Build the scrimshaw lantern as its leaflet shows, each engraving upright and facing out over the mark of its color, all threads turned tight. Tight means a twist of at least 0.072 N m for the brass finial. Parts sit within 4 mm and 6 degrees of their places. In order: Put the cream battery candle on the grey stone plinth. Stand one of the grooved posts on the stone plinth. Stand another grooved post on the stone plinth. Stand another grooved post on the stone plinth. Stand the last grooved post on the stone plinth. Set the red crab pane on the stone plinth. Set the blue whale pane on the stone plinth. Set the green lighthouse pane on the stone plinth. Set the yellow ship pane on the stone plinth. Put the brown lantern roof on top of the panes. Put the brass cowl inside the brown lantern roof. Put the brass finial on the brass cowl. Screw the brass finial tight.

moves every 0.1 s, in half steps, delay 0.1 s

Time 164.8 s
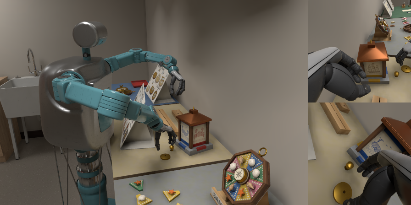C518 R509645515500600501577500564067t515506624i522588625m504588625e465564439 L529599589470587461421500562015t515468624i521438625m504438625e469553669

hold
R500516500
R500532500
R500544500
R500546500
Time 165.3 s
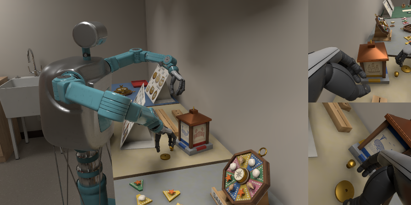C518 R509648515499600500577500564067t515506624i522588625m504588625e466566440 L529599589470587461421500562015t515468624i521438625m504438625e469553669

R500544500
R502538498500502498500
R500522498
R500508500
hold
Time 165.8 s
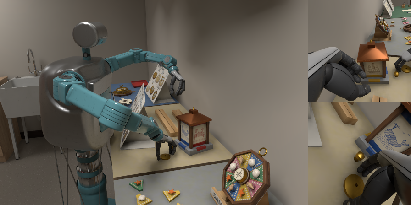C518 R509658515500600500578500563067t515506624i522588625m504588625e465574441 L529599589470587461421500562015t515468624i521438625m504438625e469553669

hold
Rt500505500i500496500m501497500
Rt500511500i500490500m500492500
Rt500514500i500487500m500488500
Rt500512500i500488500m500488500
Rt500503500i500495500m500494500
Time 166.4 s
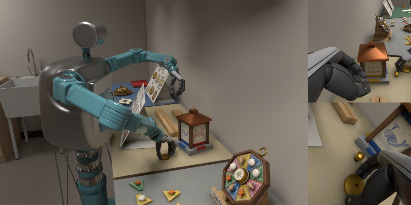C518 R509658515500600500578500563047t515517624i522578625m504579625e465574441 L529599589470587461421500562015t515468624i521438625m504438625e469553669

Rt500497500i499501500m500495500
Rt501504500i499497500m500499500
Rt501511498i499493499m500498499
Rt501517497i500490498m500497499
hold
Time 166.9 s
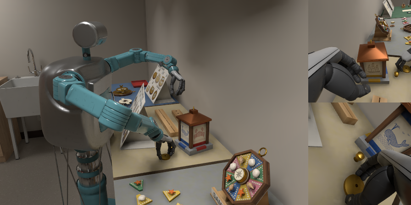C518 R509658515500600500578500563044t515517624i521577625m504576625e465574441 L529599589470587461421500562015t515468624i521438625m504438625e469553669

Rt501516498i500489499m501494499
hold
hold
Rt502515497
Ri499493499
hold
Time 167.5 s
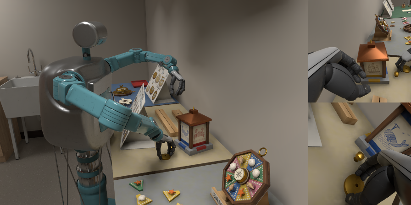C518 R509658515500600500578500563042t515518624i522576626m504575625e465574441 L529599589470587461421500562015t515468624i521438625m504438625e469553669

hold
hold
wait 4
R500484502
R502462504
R509436516500502500500e510452503
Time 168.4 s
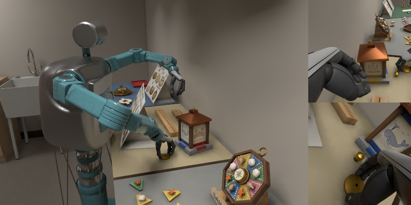C518 R509657515500600500578500563042t516518624i522576626m504575625e465573441 L529599589470587461421500562015t515468624i521438625m504438625e469553669

R511418527500504500500e517440511
R516402537500506500500
R520394543500506500500
R522392547500506500500
R522392549500506500500
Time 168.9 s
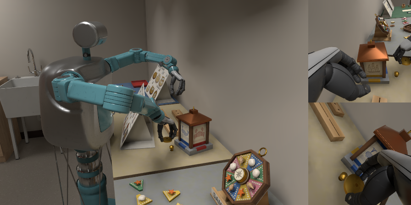C518 R513634522500600500580499560042t516518624i521577626m504575625e469558444 L529599589470587461421500562015t515468624i521438625m504438625e469553669

R526392549500508500500
R530394547500508502500e512432545
R540398544500510500500e511438552 Le500496500
R554406541500510500500
R578430532500512500500
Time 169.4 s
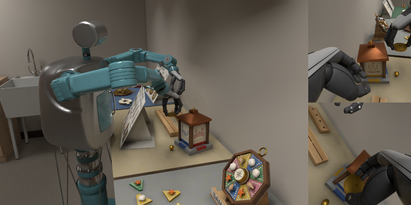C518 R521606535500600500584500554042t516518624i521577626m504575625e473541456 L529598589470587461421500562015t515468624i521438625m504438625e469552669

R597454521500514500500
R599482511500514500500
R588504502500514498500
R562520499
R534526498500504498500
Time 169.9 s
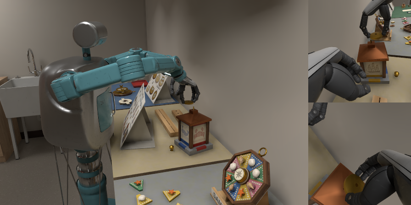C518 R544596540499600500590501543042t516518624i521577626m504575625e479540471 L529599589470587461421500562015t515468624i521438625m504438625e469552669

R514520499500502498500
hold
hold
hold
R500500498
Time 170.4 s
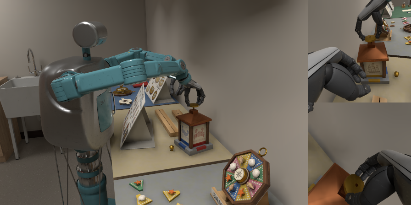C518 R548599540500600500591500542042t516518624i521577626m504575625e480543473 L529599589470587461421500562015t515468624i521438625m504438625e469552669

R500502498
R500504498
R500508498
R500510500
R500512500
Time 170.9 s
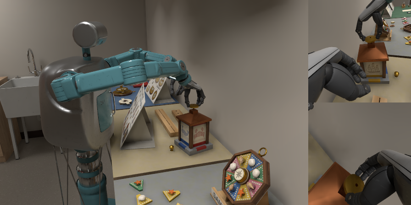C518 R548600540500600500591500542042t516518624i521577626m504575625e480544473 L529599589470587461421500562015t515468624i521438625m504438625e469552669

R500510500
R500510500
R500510500
R500510500
R500510500
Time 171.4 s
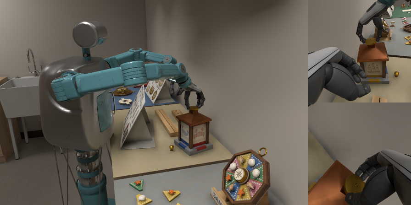C518 R548603540500600500591500542042t516518624i521577626m504575625e481545473 L529599589470587461421500562015t515468624i521438625m504438625e469552669

R500512500
R498510500
R498506500
R500500500
hold
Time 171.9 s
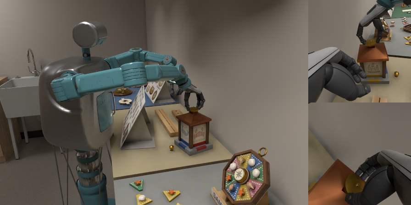C518 R548605540500600500591500541042t516519624i521577626m504576625e481546473 L529599589470587461421500562015t515468624i521438625m504438625e469552669

hold
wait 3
Rt501511498i499494499m500496499
Rt500504500i500498500m500498500
Rt500499500i500501500m500501500
Rt500499500i500501500m500501500
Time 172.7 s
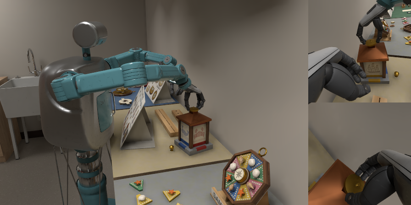C518 R548605540500600500591500542043t516518624i521577626m504576625e481546473 L529599589470587461421500562015t515468624i521438625m504438625e469552669

Rt500499500i500502500m500502500
Rt500498500i500502500m500503500
Rt500494500i500505500m500506500
Rt499492500i500506500m500507500
Rt499494500
hold
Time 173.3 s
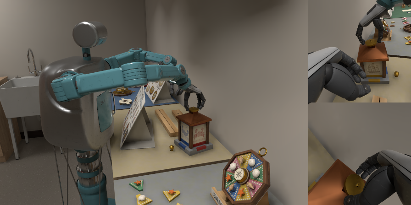C518 R548605540500600500591500542058t516510624i522584626m504584626e481546473 L529599589470587461421500562015t515468624i521438625m504438625e469552669

hold
hold
R500488500
R500474500
R500462500
R500456500
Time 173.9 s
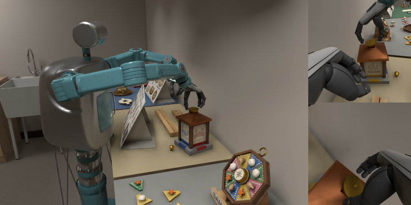C518 R548602540500600500591500542061t515509624i522585626m504585626e481545473 L529599589470587461421500562015t515468624i521438625m504438625e469552669

R500458500
R500468500
R500482500
hold
hold
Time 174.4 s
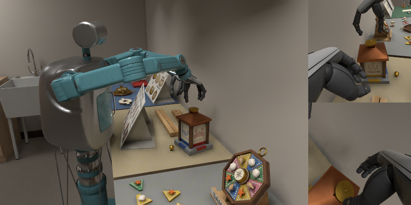C518 R548593540500600500591500542061t515509624i522585626m504585626e480541473 L529599589470587461421500562015t515468624i521438625m504438625e469552669

hold
Rt500498500i499503500m500495498
Rt500491501i497510501m500481489
Rt500484500i496515500m501463470
Rt500483499i495513499m502466456
Rt500488498i496510497m502481462
Ri498505498m501495479
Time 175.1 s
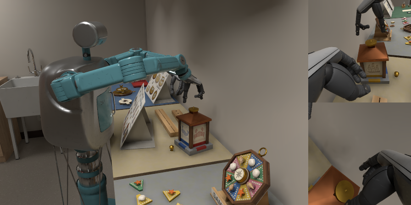C518 R548593540500600500591500542067t515491624i517601625m505545587e480541473 L529599589470587461421500562015t515468624i521438625m504438625e469552669

hold
hold
R486510491t500502501i500496501
R467520482t500508502i500491501
R444532469500498500500t500511501i500489500
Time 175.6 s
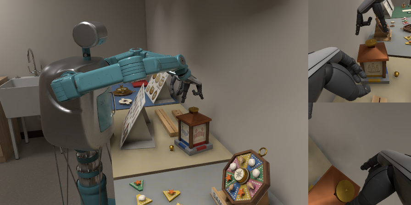C518 R546595539500600500591500541067t515489623i515599626m506544575e479541469 L529599589470587461421500562015t515468624i521438625m504438625e469552669

R426542462500496500500t500513501
R416550454500496500500i500497498
R412556452500494502500i500495499
R414568458500492502500t500503498i500489500
R422580466500490502500t500507499i500488500
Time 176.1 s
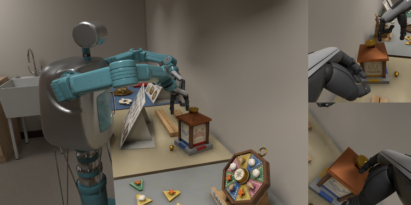C518 R528606529501600500590499545047t515504625i515588625m506544575e473542454 L529599589470587461421500562015t515468624i521438625m504438625e469552669

R441594483500486502500t500510500i500495500
R466606502500482502500t500511500i500495500e508556498
R495604520500480502500t500501500
R516592533500480500500t500504500i500491499m500500498
R522570531500484500500t500501500i500499500m500500499
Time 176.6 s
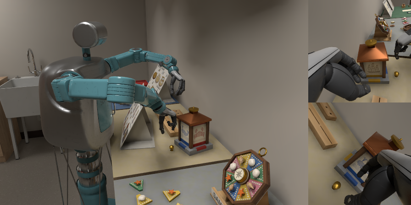C518 R515631526500600500583500556030t515514625i516576626m506544575e472555448 L529599589470587461421500562015t515468624i521438625m504438625e469552669

R519546523500490500500t500504500m500500501
R513522511i500499500m500500501
R504506504t500503500i500501500
hold
hold
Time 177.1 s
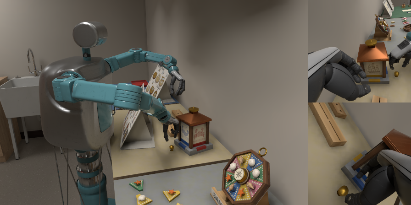C518 R519642531500600500578500563026t516518625i516574625m506543574e476562455 L529599589470587461421500562015t515468624i521438625m504438625e469552669

R500516500
R500532500
R500544500
R500548500
R500546500
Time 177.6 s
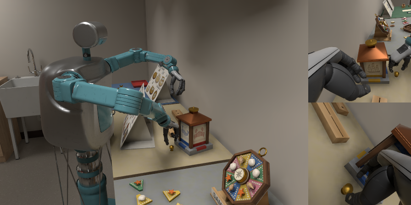C518 R519649531499600500578500563026t516518625i516575625m506543574e476566455 L529599589470587461421500562015t515468624i521438625m504438625e469552669

R500538500
R500522500
hold
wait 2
Rt500505500i500495500
hold
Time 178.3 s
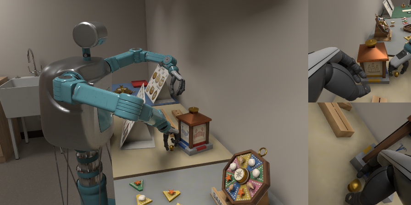C518 R519655532500600500578500563025t516519625i516575625m506543574e476572457 L529599589470587461421500562015t515468624i521438625m504438625e469552669

Rt500505500
Rt499505500i499495500
Rt499505500
Rt500505500i500495500
Rt500505500i500494500
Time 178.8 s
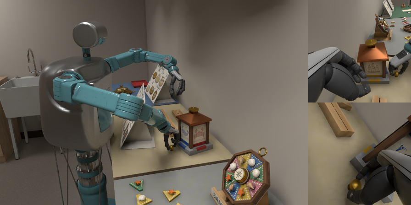C518 R519655532500600500578500563015t515526625i515568626m506543574e476572457 L529599589470587461421500562015t515468624i521438625m504438625e469552669

Rt500505500i500494500
Rt500501499i500499499
Rt501505498i501495498m500500499
Rt501509497i502492497m500500497
Rt501511497i502490497
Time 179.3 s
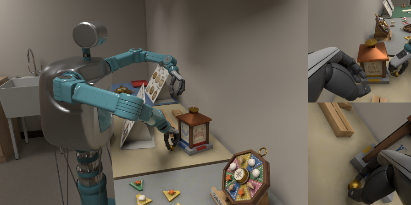C518 R519655531500600500578500563010t515529624i515564625m506544574e476572457 L529599589470587461421500562015t515468624i521438625m504438625e469552669

Rm500500497
Rm500500497
Rm500500497
Rm500500497
hold
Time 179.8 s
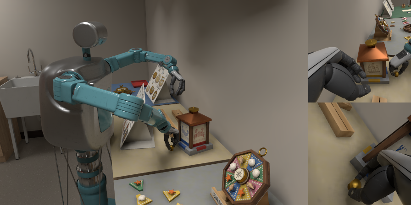C518 R519655531500600500578500563009t515530624i516564625m506544569e476572457 L529599589470587461421500562015t515468624i521438625m504438625e469552669

R500492500m500500497
R500476500
R502456492500508500500m500500497
R501436478500520500500
R502420464500532500500
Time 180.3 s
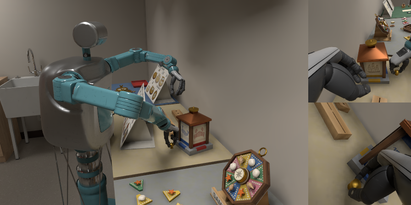C518 R519650531500600500579500561009t515530624i516564625m506544565e475569455 L529599589470587461421500562015t515468624i521438625m504438625e469552669

R504410452500542500500m500501498e482448465
R506404452498546500500
R510402457498550500500
R523404471498550500500
R538406492500550500500
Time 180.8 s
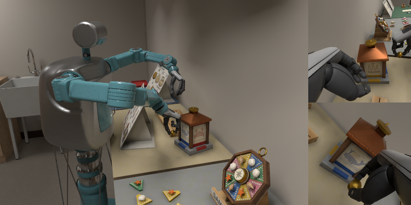C518 R520626520500600500596500528009t515530624i516564625m506545563e471556447 L529599589470587461421500562015t515468624i521438625m504438625e469552669

R549410518500548502500
R560420539498544502500
R567430557498538500500
R569438567500532498500
R565450565500528498500
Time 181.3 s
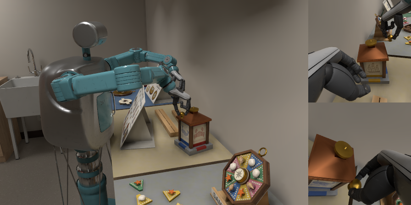C518 R536602527500600500599500483009t515530624i516564625m506545562e479544469 L529599589470587461421500562015t515468624i521438625m504438625e469552669

R559462557498526498500
R544478546500520498500
R530496531500512498500
R517506515500506498500
hold
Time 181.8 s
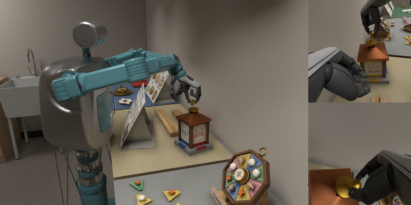C518 R547596539499600500594500466009t515530624i516564625m506545562e482544487 L529599589470587461421500562015t515468624i521438625m504438625e469552669

hold
hold
R500502500e502508498
R502506502t502510498i500491498e504516502
R502508502e504518502
